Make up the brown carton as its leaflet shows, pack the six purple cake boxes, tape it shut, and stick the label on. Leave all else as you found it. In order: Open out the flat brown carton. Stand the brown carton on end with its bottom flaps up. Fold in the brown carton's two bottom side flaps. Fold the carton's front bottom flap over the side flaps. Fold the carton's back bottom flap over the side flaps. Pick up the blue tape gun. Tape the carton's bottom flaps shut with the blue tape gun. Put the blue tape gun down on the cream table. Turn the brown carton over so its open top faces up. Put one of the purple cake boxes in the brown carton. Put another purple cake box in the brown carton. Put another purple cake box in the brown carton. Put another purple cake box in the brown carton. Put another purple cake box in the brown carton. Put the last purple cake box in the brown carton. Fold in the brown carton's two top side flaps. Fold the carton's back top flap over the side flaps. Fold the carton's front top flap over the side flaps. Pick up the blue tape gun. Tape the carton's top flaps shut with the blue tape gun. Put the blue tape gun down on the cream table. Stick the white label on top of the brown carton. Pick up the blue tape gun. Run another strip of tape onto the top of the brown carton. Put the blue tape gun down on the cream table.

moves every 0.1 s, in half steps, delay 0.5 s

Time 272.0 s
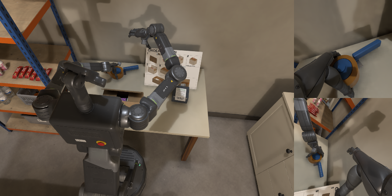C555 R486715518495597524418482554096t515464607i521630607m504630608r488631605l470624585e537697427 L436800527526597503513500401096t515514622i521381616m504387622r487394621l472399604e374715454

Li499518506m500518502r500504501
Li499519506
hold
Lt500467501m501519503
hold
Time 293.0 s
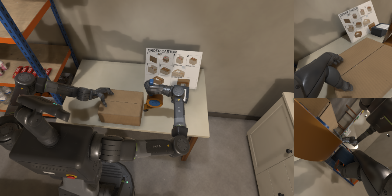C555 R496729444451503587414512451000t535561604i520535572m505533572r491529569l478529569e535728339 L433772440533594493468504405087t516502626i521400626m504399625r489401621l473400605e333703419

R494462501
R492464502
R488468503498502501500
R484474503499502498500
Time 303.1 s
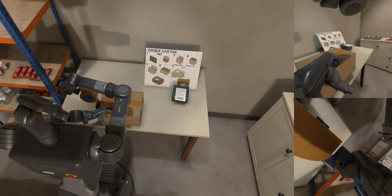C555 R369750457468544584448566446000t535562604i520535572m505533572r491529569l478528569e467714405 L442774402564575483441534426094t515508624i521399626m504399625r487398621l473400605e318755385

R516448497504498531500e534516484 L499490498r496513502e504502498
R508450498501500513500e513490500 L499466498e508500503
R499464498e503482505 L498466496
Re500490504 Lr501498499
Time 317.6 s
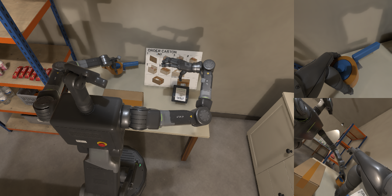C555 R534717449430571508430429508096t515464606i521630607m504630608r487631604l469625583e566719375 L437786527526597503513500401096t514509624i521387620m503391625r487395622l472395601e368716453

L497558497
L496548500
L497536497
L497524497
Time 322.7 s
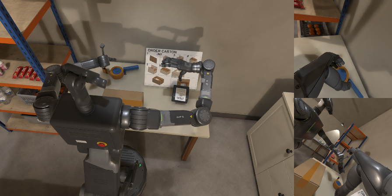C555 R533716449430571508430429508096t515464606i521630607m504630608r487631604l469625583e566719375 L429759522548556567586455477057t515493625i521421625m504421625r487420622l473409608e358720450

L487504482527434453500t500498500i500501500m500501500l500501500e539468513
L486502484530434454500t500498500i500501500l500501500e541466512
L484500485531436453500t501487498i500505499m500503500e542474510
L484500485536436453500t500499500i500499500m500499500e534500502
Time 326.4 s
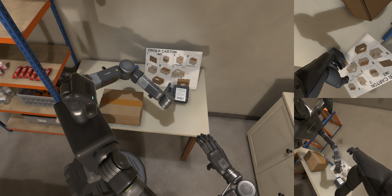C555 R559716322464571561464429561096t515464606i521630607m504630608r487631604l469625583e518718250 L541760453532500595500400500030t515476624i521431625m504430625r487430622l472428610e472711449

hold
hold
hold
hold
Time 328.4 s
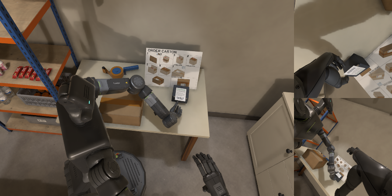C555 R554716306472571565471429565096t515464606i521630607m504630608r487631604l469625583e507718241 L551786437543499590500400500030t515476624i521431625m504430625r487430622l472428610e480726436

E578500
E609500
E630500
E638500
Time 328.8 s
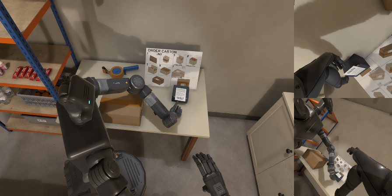C555 R554716306472571565471429565096t515464606i521630607m504630608r487631604l469625583e507718241 L551786438543500590500400500030t515476624i521431625m504430625r487430622l472428610e480726436

E631500
E610500
E578500
hold
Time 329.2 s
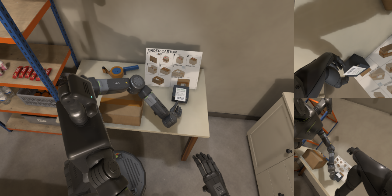C555 R554716306472571565471429565096t515464606i521630607m504630608r487631604l469625583e507718241 L551786438543500590500400500030t515476624i521431625m504430625r487430622l472428610e480726436

hold
hold
hold
hold
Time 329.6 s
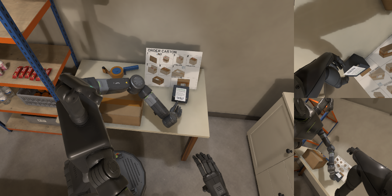C555 R554716306471571565471429565096t515464606i521630607m504630608r487631604l469625583e507718241 L551786438543500590500400500030t515476624i521431625m504430625r487430622l472428610e480726436

hold
hold
L502508512t500499500r500502500l500502500
L509516525t501493499i500503500m500501500
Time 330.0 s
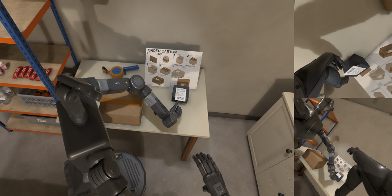C555 R554716306471571565471429565096t515464606i521630607m504630608r487631604l469625583e507718241 L551786438543500590500400500030t515476624i521431625m504430625r487430622l472428610e480726436

L510520531t500498500i500501500m500502500
L509516529t500495499i500502500
L508512528498502501500t501489497i500506499m500504499
L509506525t500502500i501500500m500501500
L508502523i500498500
L508500523t499508502
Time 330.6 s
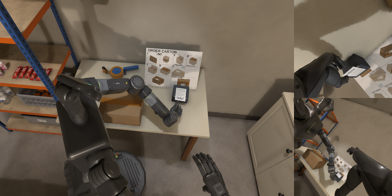C555 R554716306472571565471429565096t515464606i521630607m504630608r487631604l469625583e507718241 L552788441543500590500400500026t515472624i521432625m504431625r487432621l472429610e480727436

L508498523
L508496520
L504496512
L500498504
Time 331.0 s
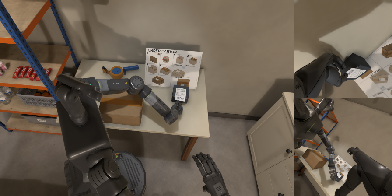C555 R554716306472571565471429565096t515464606i521630607m504630608r487631604l469625583e507718241 L554791446544500590500400500019t516468623i521435625m504434625r487432621l472430610e479728436

hold
hold
Lt500497500i500501500m500502500r500503500l500503500
Lt500495500i500503500m500504500r500505500l500506500
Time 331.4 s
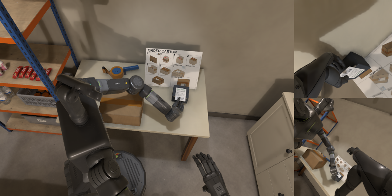C555 R554716306472571565471429565096t515464606i521630607m504630608r487631604l469625583e507718241 L557791451544500590500400500026t515474624i521432625m504433625r487432621l472430610e479728436

Lt500495500m500504500r500505500
Lt500495500i500504500m500504500r500505500l501506500
Lt500496500i500504500m500504500r500505500l501506500
Lt500496500m500504500r500505500l500506500
Lt500496500i500504500m500505500r500505500l500506500
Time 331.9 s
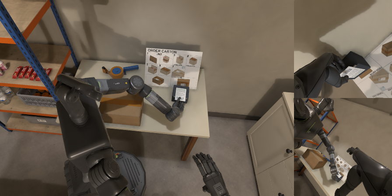C555 R554716306471571565471429565096t515464606i521630607m504630608r487631604l469625583e507718241 L557791451544500590500400500023t515472624i521434625m504435625r487435622l472433610e479728436

Lt500496500i500504500m500505500r500505500l500506500
Lt500496500i500504500m500505500r500505500l500505500
Lt500496500i500504500m500505500r500505500
Lt500495500i500504500m500505500
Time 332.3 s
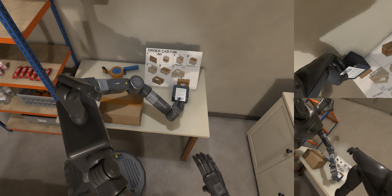C555 R554716306471571565471429565096t515464606i521630607m504630608r487631604l469625583e507718241 L557791451544500590500400500013t515467624i521438625m504439625r487440622l473439610e479728436

Lt500495500i500504500
Lt500500499i500504500
Lt500498499i500503500m500501499r500501500l500501500
Lt500492497i500501499m501503498r500503500l500503500
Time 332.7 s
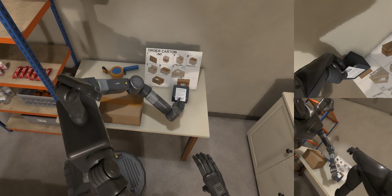C555 R554716306472571565471429565096t515464606i521630607m504630608r487631604l469625583e507718241 L557791451544500590500400500002t515462624i521443625m504446625r487447622l472447610e479728436

Lt501486496i500503498m501503498
Lt501483494i500505497m501505498
Lt501485495
Lm500507497
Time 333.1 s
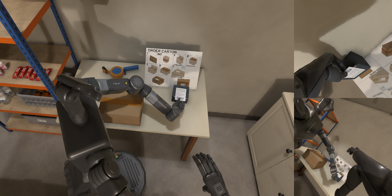C555 R554716306472571565471429565096t515464606i521630607m504630608r487631604l469625583e507718241 L557791451544500590500400500000t515461625i521447625m504448626r487449622l472447610e479728436

Lt501487495
Li499506498
L497496499
L495484496
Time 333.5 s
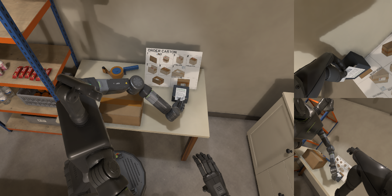C555 R554716306471571565471429565096t515464606i521630607m504630608r487631604l469625583e507718241 L557791451544500590500400500000t515458624i521447624m505447626r487452622l472450610e479728436

L494470492
L491450487
L490434485
L490424485
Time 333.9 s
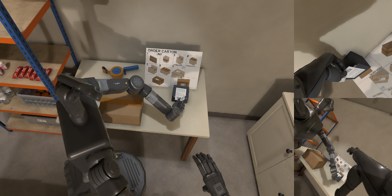C555 R554716306471571565471429565096t515464606i521630607m504630608r487631604l469625583e507718241 L557791451544500590500400500000t515458624i521447625m504447626r487452622l472450610e479728436

R497502506496500497500 L488422486499502503500
R493526529482498491500 L485408488496520518500e494434544
R488554554466496482500 L478398484489540535500e476414567
R483568567458494477500 L465412473485558544500e462416574
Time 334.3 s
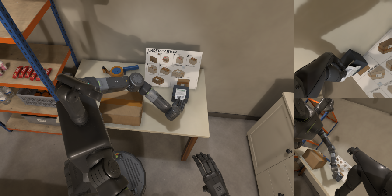C555 R554716306471571565471429565096t515464606i521630607m504630608r487631604l469625583e507718241 L555781448544501590500400501000t515458624i521447625m504448625r487452622l472450610e479722440

R483570567457494475500 L455438461483566545500
R483570567458494477500 L449456450483570545500
R485570566458494477500 L449464446482570543500
R485572566457492478500 L450468443482574539500
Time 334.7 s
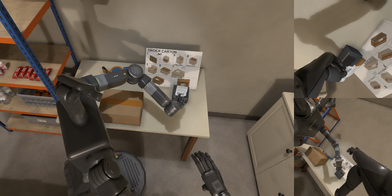C555 R554721309474577558468436570096t515464606i521630607m504630608r487631604l469625583e508718241 L554766445553507585509400502000t515458624i521447625m504448625r487452622l472450610e478714446

R485572566457492478500 L452472446481576533500
R486572568458494477500 L451472449480578522500
R486568564461494477500 L452472448477580517500
R489542540474496484500 L453474445475582513500
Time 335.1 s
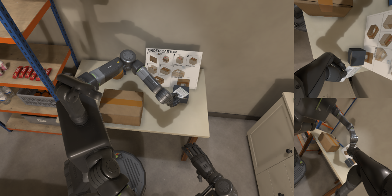C555 R551737323486594530456467583096t515464606i521630607m504630608r487631604l469625583e512720246 L545755435578537550542409502000t515458624i521447625m504448625r487452622l472450610e469700460

R494514514 L455476445476582510500
L457478444474580502500
L459478443471580493500e463518520
L459480443469578484500
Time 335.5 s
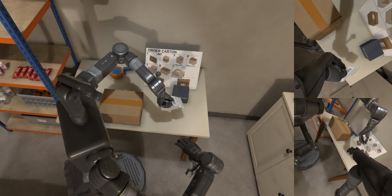C555 R549755337503600495448505585096t515464606i521630607m504630608r487631604l469625583e521725260 L534749420581558491556419483000t515458624i521447625m504448625r487452622l472450610e456694471

L460480444467576481500
L460482446467574481500
L464482449470570482500
L477488465480544488500
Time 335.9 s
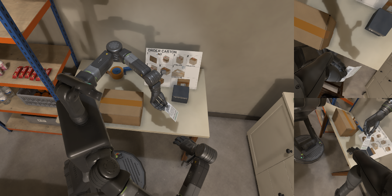C555 R549757338506599491448511585096t515464606i521630607m504630608r487631604l469625583e522725262 L526745408562555445546417469000t515458624i521447625m504448625r487452622l472450610e450695475

L491494487493516495500
hold
hold
hold
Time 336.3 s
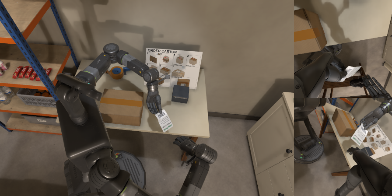C555 R549757338506599491448511585096t515464606i521630607m504630608r487631604l469625583e522725262 L515740393522530407515405473000t515458624i521447625m504448625r487452622l472450610e445704477

B500500505
R498498501 B500500513
B500500523
B500500532
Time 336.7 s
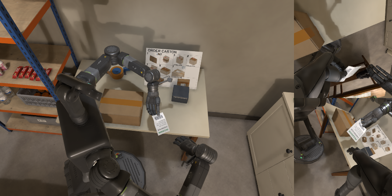C555 R549757338506599491448511585096t515464606i521630607m504630608r487631604l469625583e522725262 L514739392516526405511404475000t515458624i521447625m504448625r487452622l472450610e445705477

B500501541
B500501549
B500501557
B500500563
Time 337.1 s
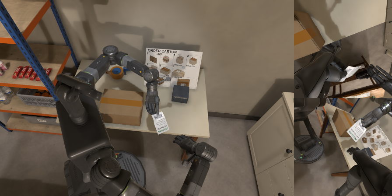C555 R549757341506599491446511583096t515464606i521630607m504630608r487631604l469625583e524725263 L513739394518526405512404476000t515458624i521447625m504448625r487452622l472450610e443705477

B500500568
Lt501488496i500508497 B500501574
B500501578
B500501580
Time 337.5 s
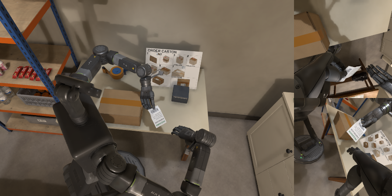C555 R549757357507599492435511575096t515464606i521630607m504630608r487631604l469625583e533725275 L506739404531526408515404477000t515458624i521447625m504448625r487452622l472450610e428705478

B500501583
B500501582
B500501579
B500501578
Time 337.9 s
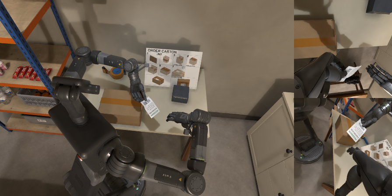C555 R544757385509599494419511558096t515464606i521630607m504630608r487631604l469625583e549725304 L491739421551526418520404482000t515458624i521447625m504448625r487452622l472450610e395705473

B500501576
B500501572
B500501566
B499500560
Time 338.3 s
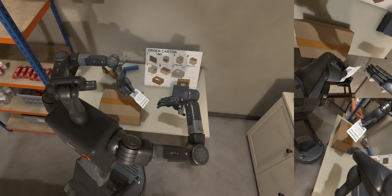C555 R534757409510599496409511539096t515464606i521630607m504630608r487631604l469625583e556725327 L475739433568526431523404487000t515458624i521447625m504448625r487452622l472450610e372705464

B499500553
B500500544
B501501536
B500501527
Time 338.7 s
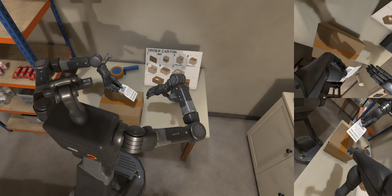C555 R516757433511599498402511516096t515464606i521630607m504630608r487631604l469625583e557725363 L453739441583526450526404493000t515458624i521447625m504448625r487452622l472450610e343705444

B500500518
B500500508
hold
hold
